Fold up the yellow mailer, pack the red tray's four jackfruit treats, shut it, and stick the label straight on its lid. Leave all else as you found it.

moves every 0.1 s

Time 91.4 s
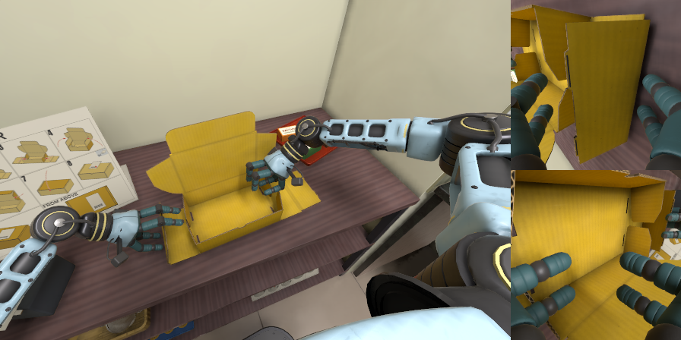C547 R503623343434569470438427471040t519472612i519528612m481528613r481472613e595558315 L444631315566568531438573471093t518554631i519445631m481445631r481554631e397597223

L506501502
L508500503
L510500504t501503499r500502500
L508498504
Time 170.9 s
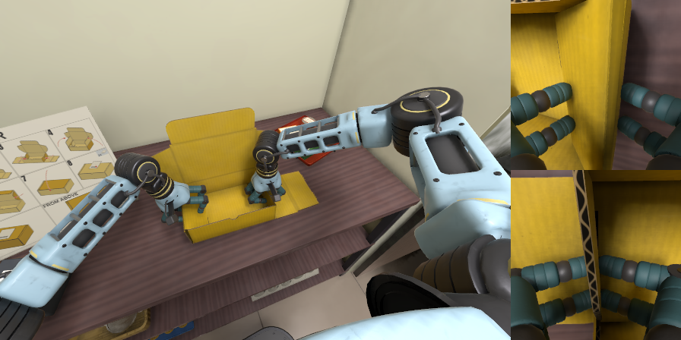C547 R511644349500600500405500468000t518494607i519508606m481508607r481494607e575553325 L459636332531594511410533470037t519527611i519474610m481474611r481528613e414590255

L499508500498499509500t500496498i500503500m500503500r500494498
L498507499497499509500t500493497i500507499m500507499r500489495
L497507499497499510500t500490495i500511496m500511497r500485492
L497507499496500510500t500493496r500488494
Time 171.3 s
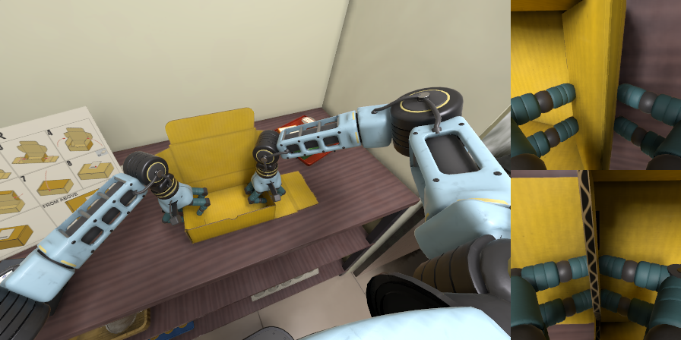C547 R511644349500600500405500468000t518494607i519508606m481508607r481494607e575553325 L458638331522597508408524469028t519522609i519478609m481478609r481523610e416589257

L497506499497500510500t500495498i500508497r500491496
L497505499497500510500t500498499i500506498m500505498r500494497
L497505499497500510500t500499500m500504499r500495498
L496506499496500510500i500504499
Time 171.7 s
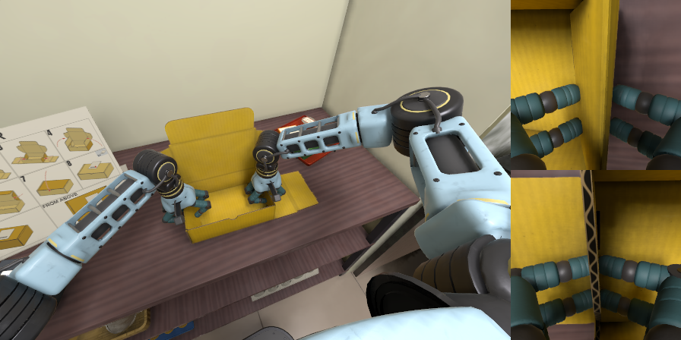C547 R511644349499600500405500468000t518494607i519508606m481508607r481494607e575553324 L457639331513599506406514468022t519519607i519481608m481481608r481519609e418587259

L496507498496500510500
L495507498496500510500t500499500i500503500m500502500
L495507498497500509500
L495507498
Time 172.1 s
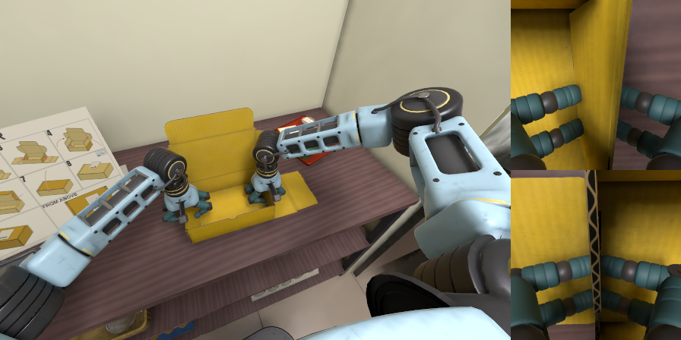C547 R511644349499600500405499468000t518494607i519508606m481508607r481494607e574553325 L456640331502600501405502468021t519519607i519482607m481482607r481518609e420585262

L495508498499500504500
L496508499
hold
Li500502502m500501502
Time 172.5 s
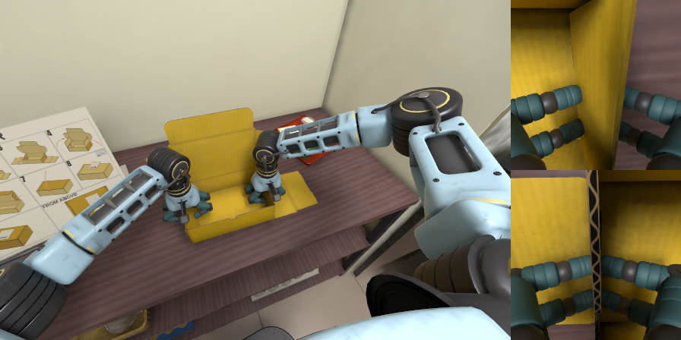C547 R511644349499600500405499468000t518494607i519508606m481508607r481494606e574553325 L455640331499600501405499468020t519519607i519483606m481483607r481518609e421585263

hold
Li500503500m500503500
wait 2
L500504500500500498500i500501500m500501500r500498499
L502502501501500495500i500500501m500500501r500500501
L503503501501500494500t500502500i500497501m500497501r500502500
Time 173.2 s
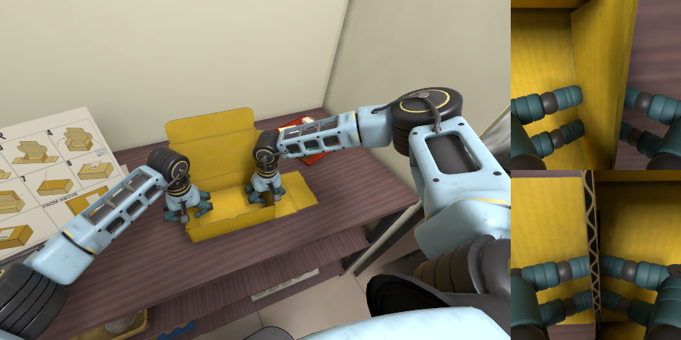C547 R511644349499600500405499468000t518494607i519508606m481508607r481494606e574553325 L456640331501600502405502468020t519519608i519483606m481483606r481519609e421585263

L503506500501500495500t500504500i500496501m500495501r500504500
L503509500501500496500i500496501
L502510500501500497500r500503500
L501507500i500498501r500502500
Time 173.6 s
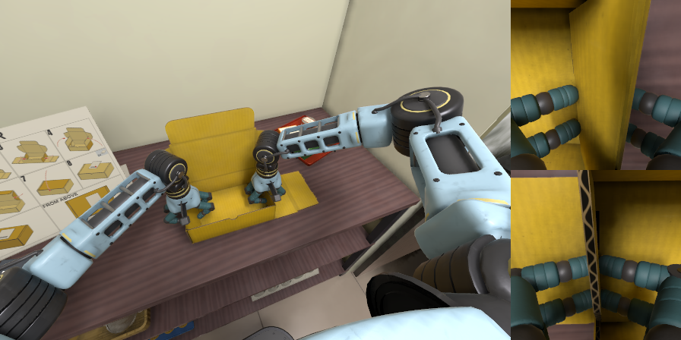C547 R511644348499600500405500468000t518494607i519508606m481508607r481494606e575553324 L457642331506600503406506468028t519523608i519479606m481478607r481523609e421587261

L500505500i500498501
hold
Lt500501501m500499501
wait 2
L500502500
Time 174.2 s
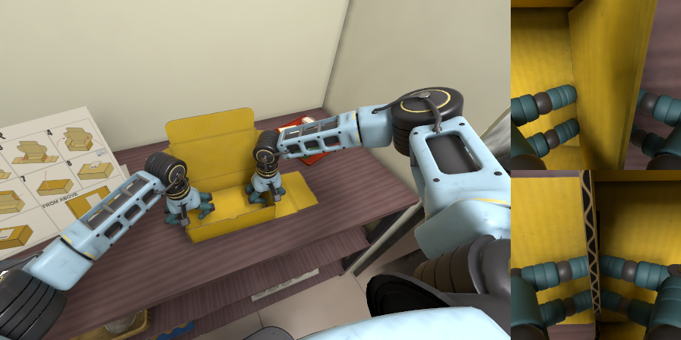C547 R511644348499600500405500468000t518494607i519508606m481508607r481494606e575553324 L457643331506600503406507468030t519524608i519477607m481478607r481524609e420587261

L500505500t500499499r500499500
L500507500
L500508500
L500508500i500501500
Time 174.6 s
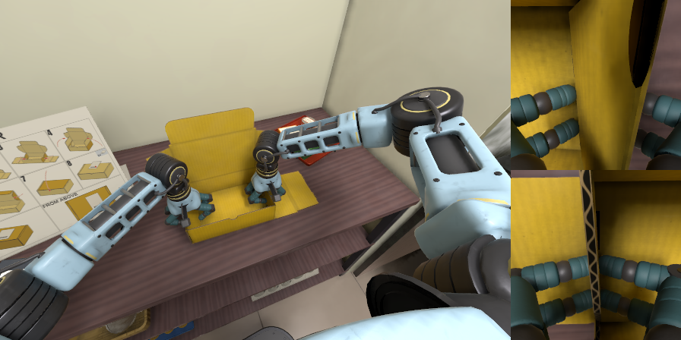C547 R511644348499600500405500468000t518494607i519508606m481508607r481494606e575553324 L457644331506600503405507468030t519523608i519477607m481478607r481523609e421587261

L500508500
hold
Lm500500499
hold
hold
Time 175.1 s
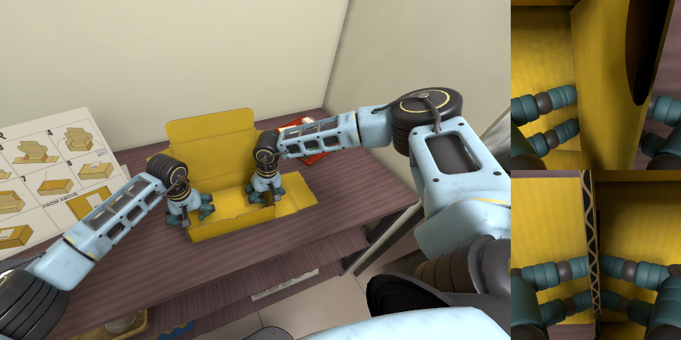C547 R511644349499600500405500468000t518494607i519508606m481508607r481493606e574553325 L457644332506600503405507468029t519523608i519478607m481477607r481523609e421587261

R502506499 L499508500499500501500t500500501m500501500
R502504499 L499508499499500503500
L499510499498500505500
R501504498 L499510499497500507500
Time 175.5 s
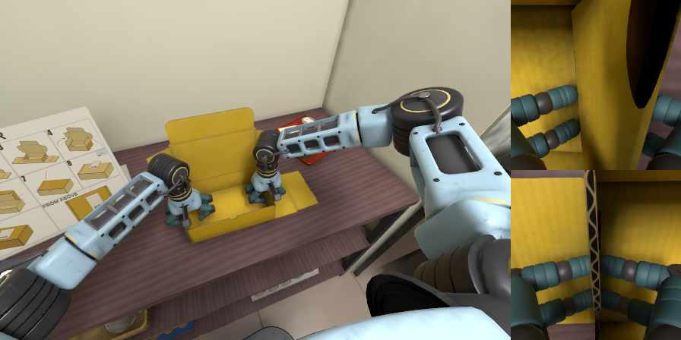C547 R511643349500600500405500468000t518494607i519508607m481508607r481493607e575553325 L457645331503600502405504468029t519523608i519478607m481478607r481523609e422587262

L499510499497500507500
L499509499498500507500t500500499
L499508500
L498507499499500503500
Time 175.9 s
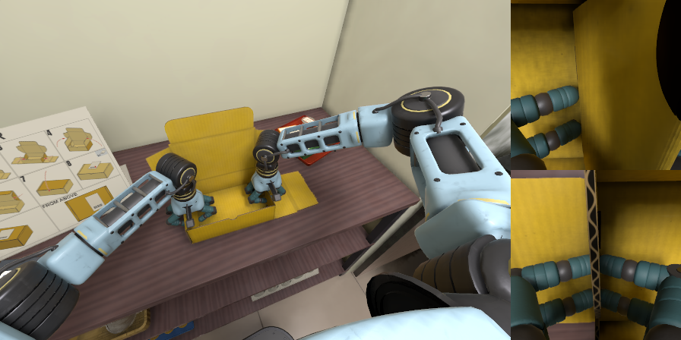C548 R511643348500600500405500468000t518494607i519508607m481508607r481493607e575553324 L457646331496600500405497468028t519523608i519479605m481479605r481523609e424586263

Lm500498502
Lm500498503
Li500499503
Lt500499500
L499503499500500499500t500503504i500494508m500493508r500504503
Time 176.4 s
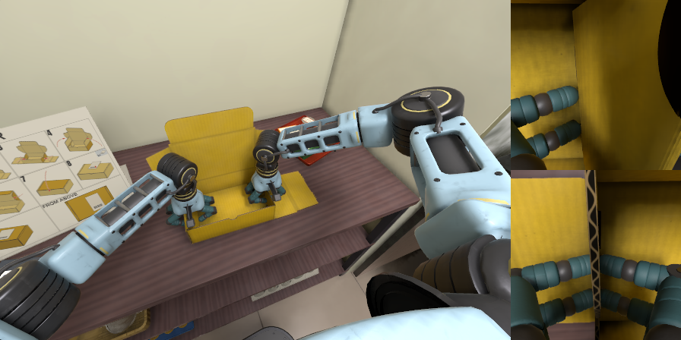C547 R511643348499600500405500468000t518494607i519508607m481508608r481493607e575553324 L457646331496600499405496468028t519523608i519479605m481479605r481523609e424586263

R501504498 L500498498500500496500t500504504i500492509m500491509r500505503
R501503498 L501495498500500495500t500505504i500490510m500489510r500506503
Lt500502501i500489509m500488509r500504502
L502496499501500495500i500490507m500489507r500501500
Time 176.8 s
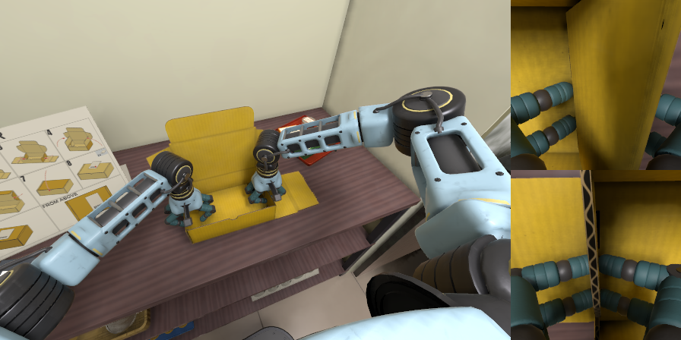C548 R511643348500600500405500468000t518494608i519508608m481508608r481493607e575553324 L457644330501600500405500468038t519528612i519474612m481474612r481528612e423586262

L503494499503500490500i500491505m500491505
L502491499505500484500
L501488499507500480500i500498500m500497500
Ri500495497m500497499r500503499 L500488499507500481500i500504496m500504496
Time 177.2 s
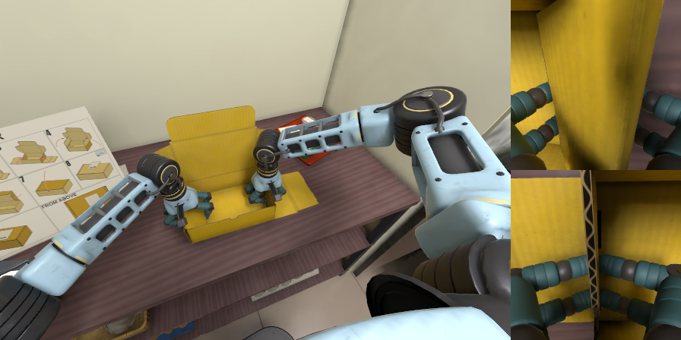C548 R511643348499600500405500468000t518494608i519508608m481508608r481493607e575553323 L458641330517598505407518468046t519527612i519466617m481466617r481527612e418588258

L499491499i500506495m500506495
L498494499t500499500i500502500m500502500r500498500
Lt500495498i500506499m500506499r500493497
Lt500492496i500513496m500513496r500488494
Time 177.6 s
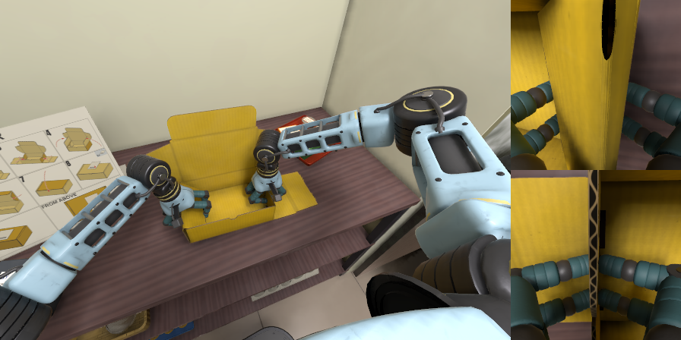C548 R511643348499600500405500468000t518494608i519508607m481508608r481493607e575553323 L458640330523597508408524469046t519527612i519465618m481466617r481528612e416589255

Lt500490495i500519493m500519493r500485492
hold
Lt500493497i500514494m500514494r500488495
Lt500495498i500509496m500509496r500491497
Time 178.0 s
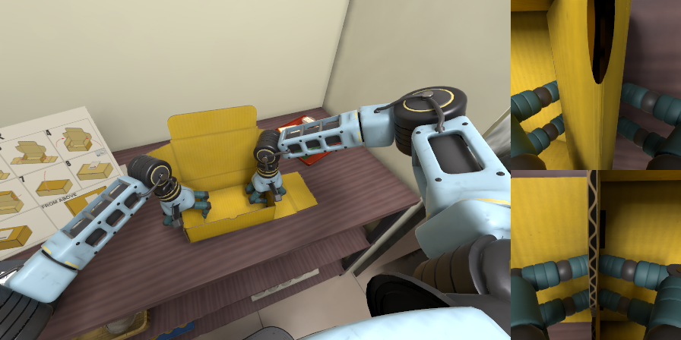C548 R511643348499600500405500468000t518494608i519508607m481508608r481493607e575553323 L458640330522597507408523469040t519526611i519470618m481470618r481526611e416589256

Lt500496499i500505497m500505497r500493498
L500499500t500498500i500502499m500502499r500497499
L500501499t500499500i500500501m500500501r500499500
L500501499t500501501i500498504m500498504r500501501
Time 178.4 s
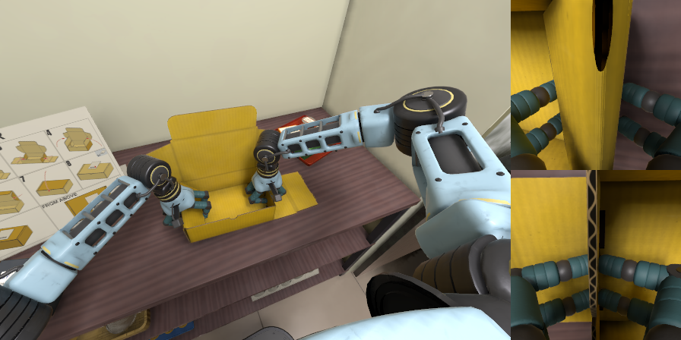C548 R511643348499600500405500468000t518494608i519508607m481508608r481493607e576553324 L458640330523597508408524469044t519527612i519467619m481467619r481527612e416589256

L501498500t500503503i500497508m500497508r500503503
L503495500500500499500t500513513i500489513m500489513r500515516
L504493500t500527520i500479511m500479511r500525520
L504493501t500521517i500482506m500482506r500521517
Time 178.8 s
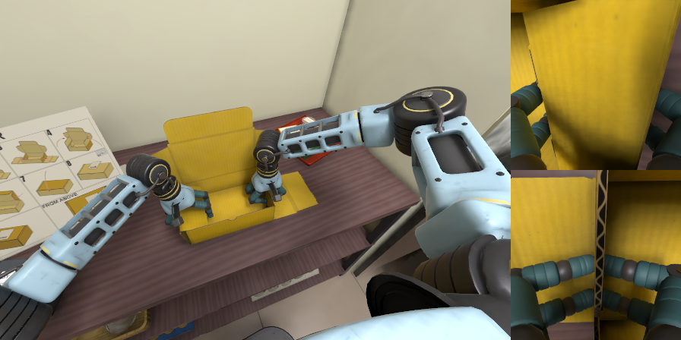C548 R511643348500600500405500468000t518494608i519508607m481508608r481493607e576553324 L459639331524597508408525469067t519540624i519457630m481457630r481539624e416589256

R501504499 L503493501t500510507i500491501m500491501r500512507
L502498500499500501500t500509501i500501499m500501499r500507502
L501498500t500502499i500501500m500501500r500499500
L502495500t500494500i500506501m500506501r500492500
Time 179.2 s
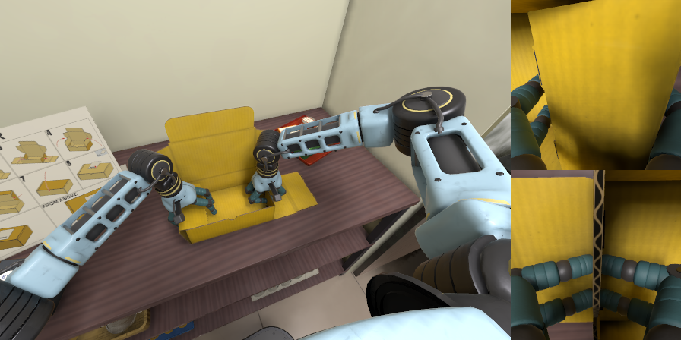C548 R511643348500600500405500468000t518494608i519508607m481508608r481493607e575553324 L460637331523597507408524469086t519551632i519449632m481449632r481550632e417588257

L503493500
L504492501500500501500
L504492501t500495499i500505500m500505500r500493499
L503485501501500497500t500494499i500506500m500506500r500491499
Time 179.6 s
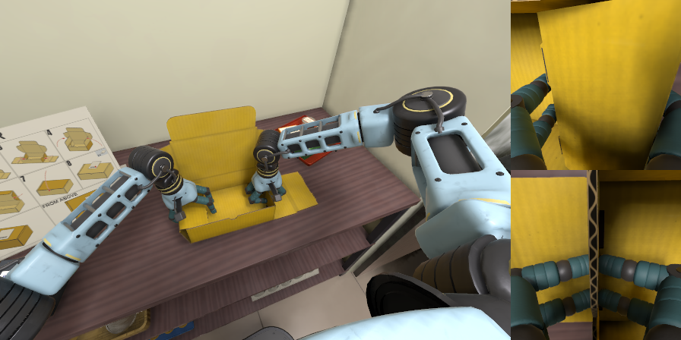C548 R511643348500600500405500468000t518494608i519508607m481508608r481493607e576553324 L461635331522597507408523469074t519544632i519454633m481454633r481544632e417587258

L502475500503500491500t500493499i500508499m500508499r500489499
L501467499505500484500t500492499i500508499m500508499r500487499
Rt500503498m500497500 L501465499507501480500t500494497i500503499m500503499r500491498
L501471500506501482500t500496498i500498500m500498500r500494499
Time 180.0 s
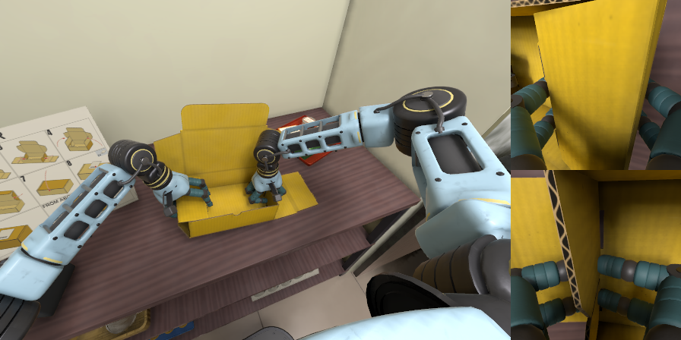C548 R512643348500600500405500468000t518493608i519507607m481508607r481493608e576553324 L461625331537592512413538470068t519542630i519458632m481458632r481543631e414587255

Lt500497498i500497500m500497500r500496499
L501491500502500494500t500498500i500497500r500496500
Lt500498500m500498500r500497500
L502499500i500498500m500498500
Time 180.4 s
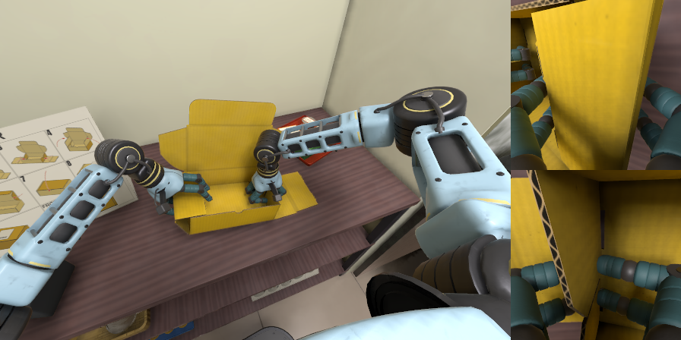C548 R512643348499600500405500468000t518493608i519507607m481507608r481492608e576553324 L461622332543589514416545471073t519543629i519454632m481455632r481543630e411588253

Lt500498500r500498500
L501501499t500499500r500499500
Ri500496499m500498500 L499504499501500497500t500499500i500501500m500501500
L497507498502500494500t500501502i500499500m500499500r500501501
L495511498503500492500t500503502i500497500m500497500r500503501
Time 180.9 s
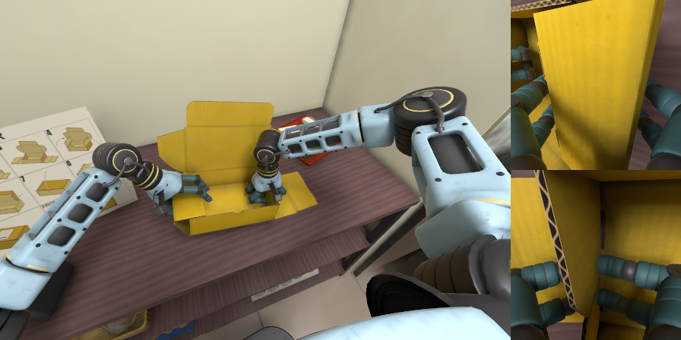C548 R512643348499600500405499468000t518493608i519507607m481507608r481492608e576553324 L461623331545588515417547472074t519544629i519454632m481454632r481545630e411589252

L494513497503500491500t500508502i500493500m500493500r500507501
L493514497503500491500t500508501i500495500m500495500r500508501
L492513496503500491500t500507500r500507500
L493512497503500492500t500502500m500498499
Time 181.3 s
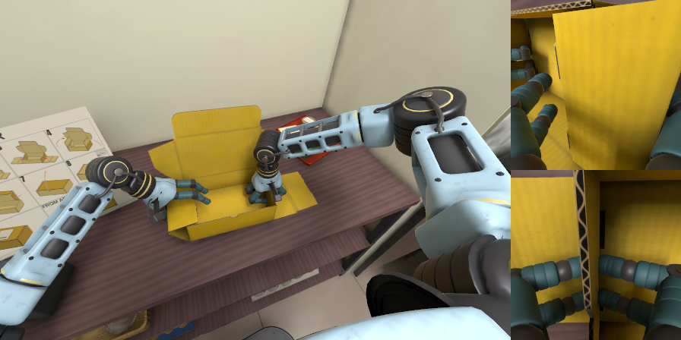C548 R511643348500600500405500468000t518493608i519508607m481507608r481493608e576553324 L458627331555582518422557474089t519554631i519449632m481449632r481554631e409592248

L492510496503500492500i500499499
L490505496503500494500t500497501i500501500m500501500r500498501
L488500495502500495500t500493501i500507501m500508501r500490502
L488493495501500496500t500499500i500499500m500499500r500498500
